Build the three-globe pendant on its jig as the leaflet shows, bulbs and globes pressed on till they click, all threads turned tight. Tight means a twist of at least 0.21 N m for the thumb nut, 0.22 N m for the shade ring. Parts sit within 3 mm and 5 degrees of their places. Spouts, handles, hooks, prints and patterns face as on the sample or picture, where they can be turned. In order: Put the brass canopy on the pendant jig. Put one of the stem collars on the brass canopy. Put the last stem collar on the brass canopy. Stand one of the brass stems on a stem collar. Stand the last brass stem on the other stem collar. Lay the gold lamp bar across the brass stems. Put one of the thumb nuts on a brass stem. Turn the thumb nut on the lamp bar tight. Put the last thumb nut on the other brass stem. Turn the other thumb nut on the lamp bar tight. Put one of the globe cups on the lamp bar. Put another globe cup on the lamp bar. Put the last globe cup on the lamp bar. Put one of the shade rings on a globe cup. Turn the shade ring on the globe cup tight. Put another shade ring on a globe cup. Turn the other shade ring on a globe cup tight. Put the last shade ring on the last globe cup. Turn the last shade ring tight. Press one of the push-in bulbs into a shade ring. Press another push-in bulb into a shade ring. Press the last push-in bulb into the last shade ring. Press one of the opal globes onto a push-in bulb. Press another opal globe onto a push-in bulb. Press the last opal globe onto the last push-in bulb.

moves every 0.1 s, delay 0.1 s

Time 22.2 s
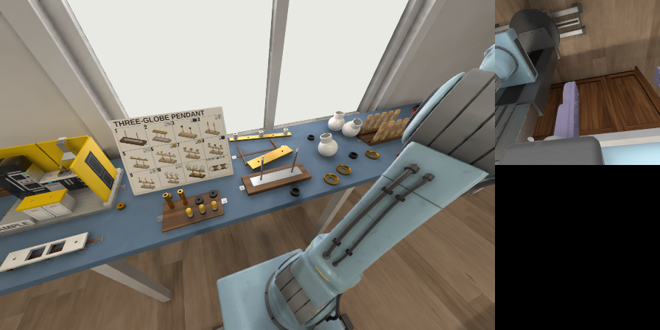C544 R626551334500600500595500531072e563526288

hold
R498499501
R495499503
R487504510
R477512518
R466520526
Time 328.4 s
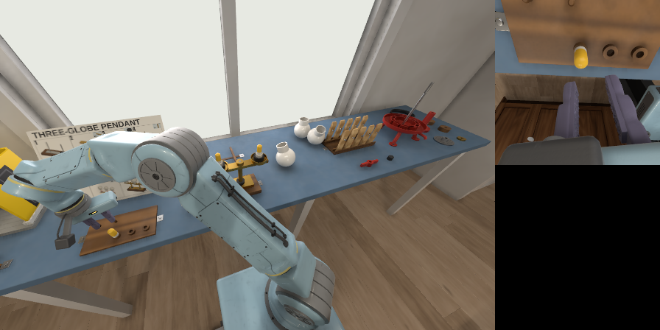C544 R388622306500600500583499556027e466551299

hold
R501500500
hold
hold
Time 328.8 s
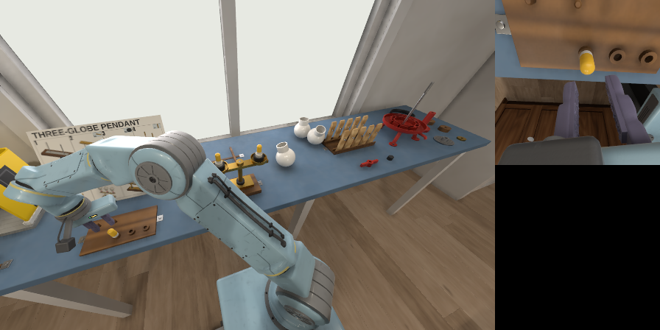C544 R388624306500600500583500556027e466551299

R500504500
R500510500
R500519500
R500527500
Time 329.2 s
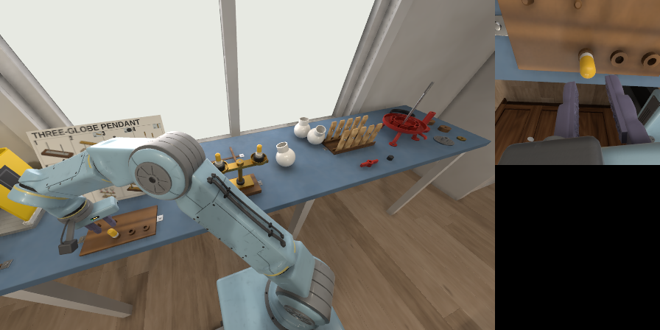C544 R388628306500600501583500556027e465552300

R500526500
R500519500
R501509501
R502504502
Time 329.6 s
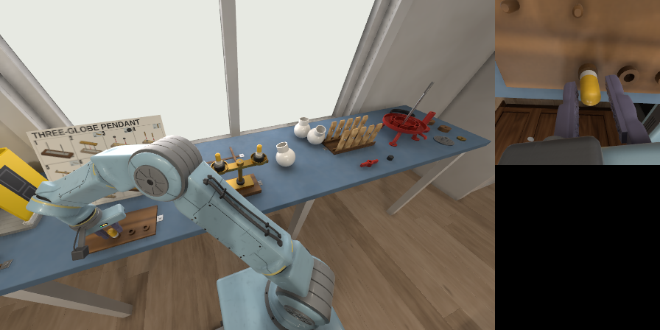C544 R388636306500600501583500556027e463555301

R502500501
hold
R500500500
R500500500500500500473
hold
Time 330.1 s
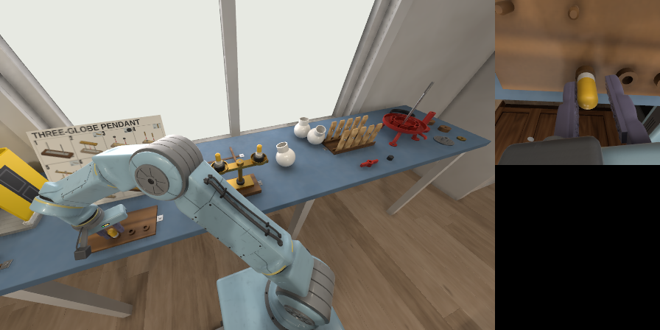C544 R388636306500600501583500556027e464554301

hold
hold
hold
hold
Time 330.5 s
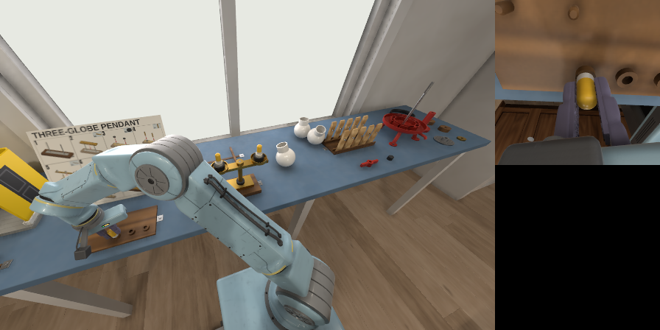C544 R388636306500600501583500556016e464554301

hold
hold
R500492500
R501484501
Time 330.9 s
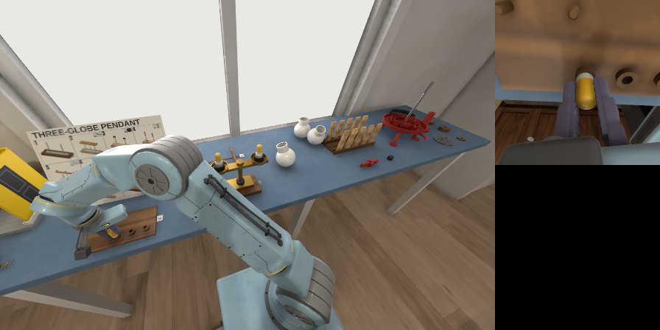C544 R388636306500600501583500556016e464554301

R504476503
R509470507
R519462513
R528458520
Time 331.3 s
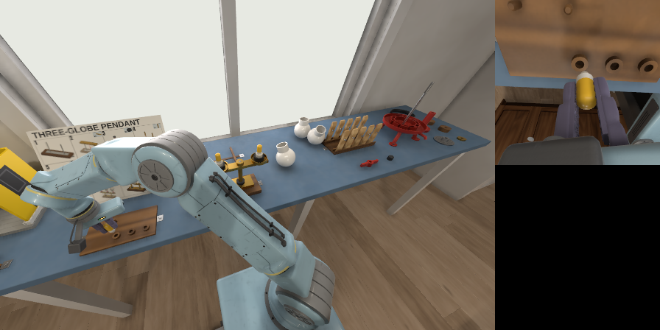C544 R391625308500600501583500556016e470548300

R536456525
R538458527
R540461528
R543464530e538480502
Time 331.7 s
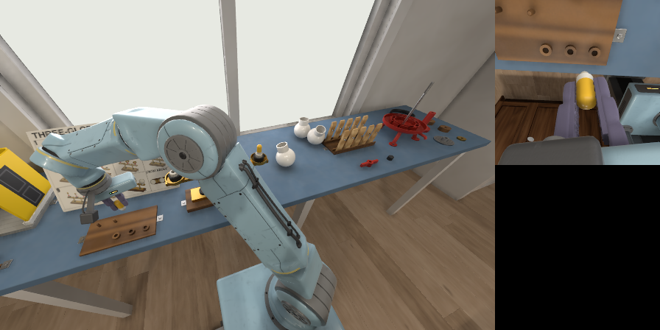C544 R407606319499600500583500556016e487536300

R545468532
R545472533
R544479532
R541488529
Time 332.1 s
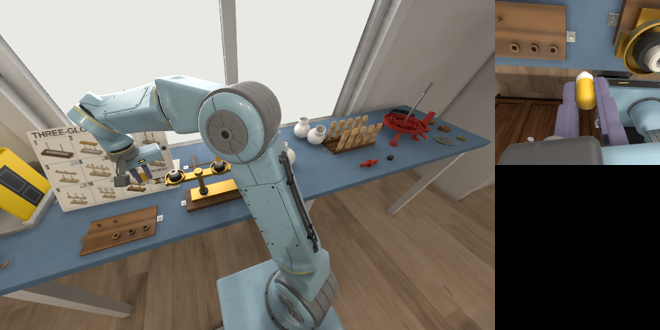C544 R426592333499600500583500556016e502529300

R529497521
R517504512
R506505505
hold
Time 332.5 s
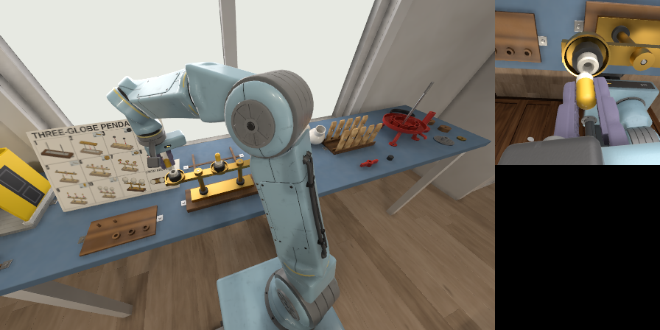C544 R438592340500600500583500556016e507528299

R500500500
hold
hold
R500502500
R500504500
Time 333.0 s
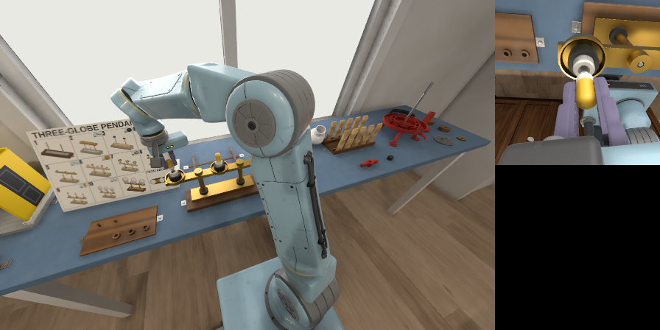C544 R438592340500600500583500556016e507528299

R500506500
R500507500
R500507500
R500507500
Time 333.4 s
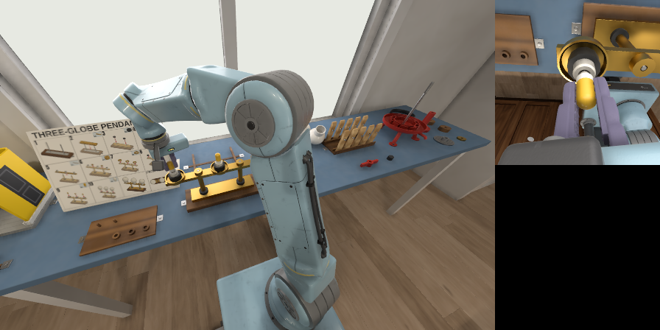C544 R438595340500600500583500556016e507528300

R500506500
R500506500
R500507500
R500508500
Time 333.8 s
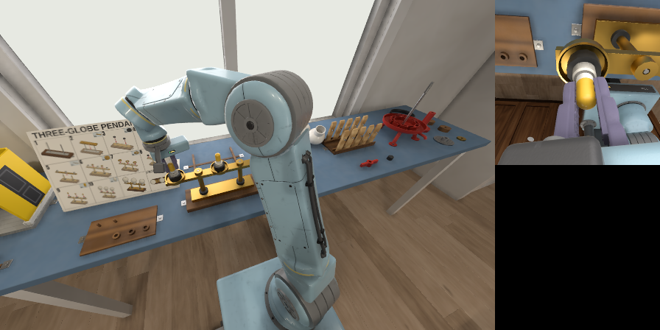C544 R438596341500600501583500556016e506528300

R500510500
R500512500
R500513500
R500515500
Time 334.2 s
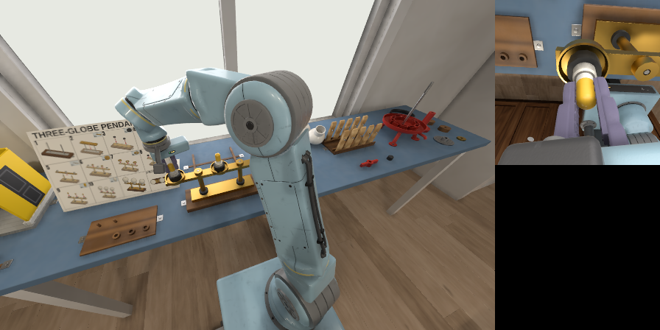C544 R437596341499600501583500556016e506528300

R500515500498500500500
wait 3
R500510500499500500500
R500506500
R500502500
R500500500500500500500
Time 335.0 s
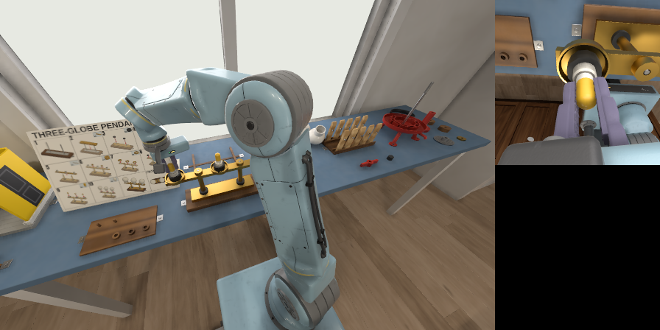C544 R438596341500600500583500556016e507528300

R500499500
hold
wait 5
R500499500500500500511
hold
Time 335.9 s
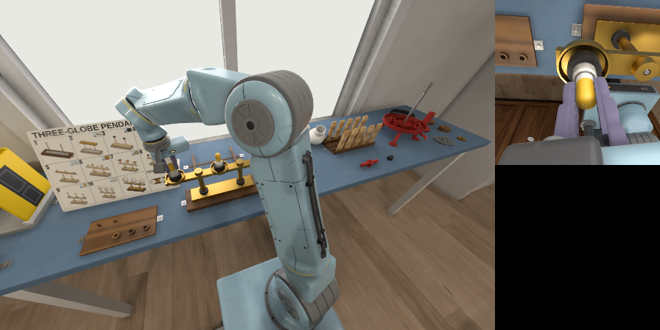C544 R438596340500600501583500556016e507528300

hold
hold
R500500500
R498500499
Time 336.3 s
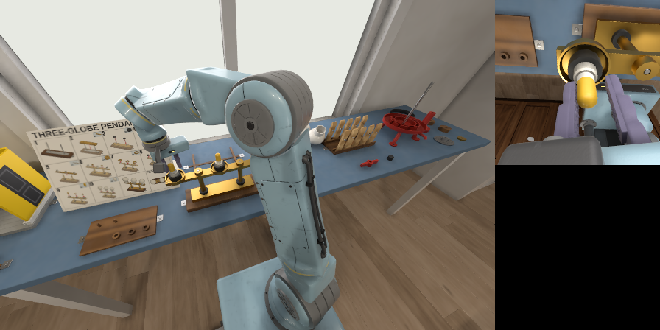C544 R438596340499600500583500556027e507528300

R498500498
hold
hold
hold
R500491500
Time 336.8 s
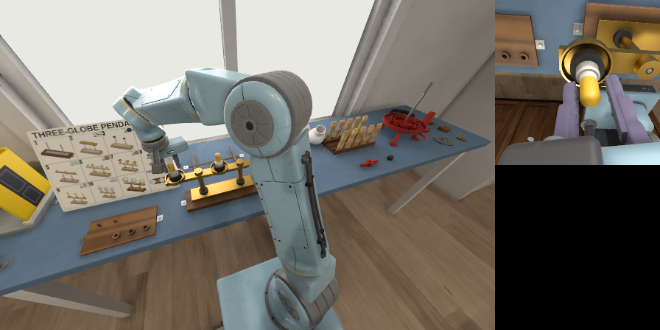C544 R437596340499600501583500556027e506528300

R501481499
R506466495
R513457489
R527456478
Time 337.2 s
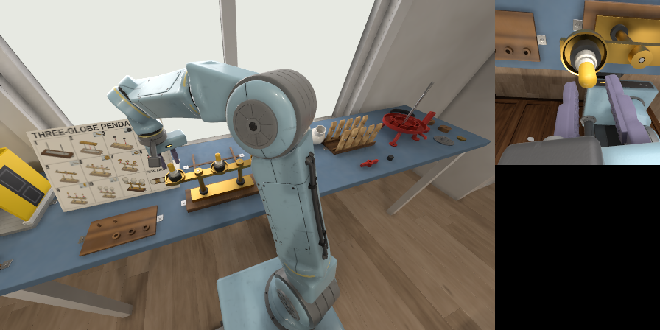C544 R439585338499600501583500556027e510526295

R538465469
R543473464
R542480465
R531486474
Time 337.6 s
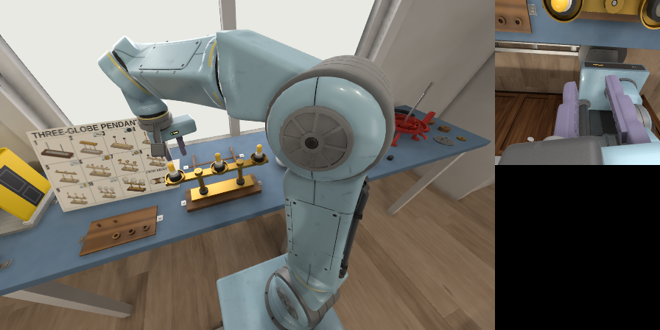C544 R455571325499600501583501556027e524520276

R519490484
R508496493
R502499498
hold
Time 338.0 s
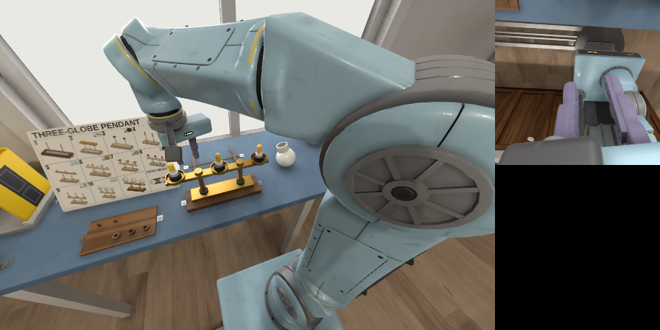C544 R462567319499600501583501556027e528519270

hold
hold
hold
R500501503501499500500
R501502506502498500500
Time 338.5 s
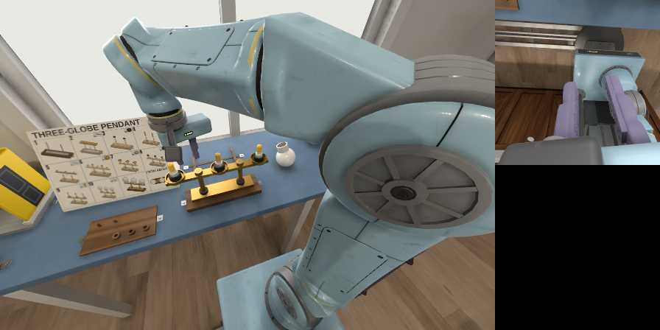C544 R462567319499600501583500556027e528519270

R502503511502497500500
R503504515503496500500
R504505520505495500500
R505506523506493499500
